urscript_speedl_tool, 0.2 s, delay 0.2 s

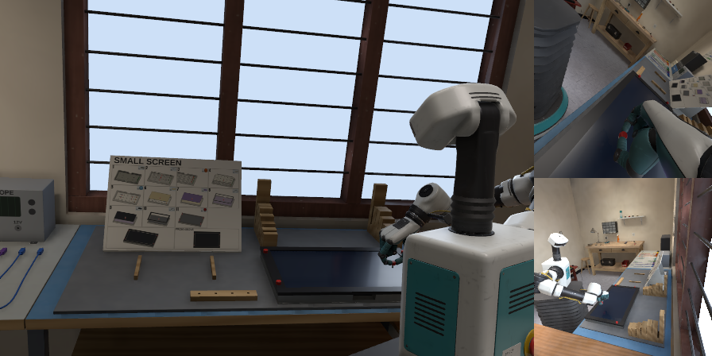R 397 532 1199, -3 100 -1, -95 -3 -32, 3, tips 18 34 106, 18 58 108, 7 45 63, -10 43 56, -22 42 51. Base. Camera 1433, 2 25 97, 100 -8 0

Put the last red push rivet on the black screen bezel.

speedl(in_tool([-0.002, 0.001, 0.001, 0.00, 0.00, 0.00]), a=5)
rq_move(255)
set_thumb([0.000, 0.000, 0.000])
set_index([0.000, 0.000, 0.000])
set_middle([0.000, 0.000, 0.000])
set_ring([0.000, 0.000, 0.000])
set_little([0.000, 0.000, 0.000])
set_base([-0.045, -0.050, -0.26])
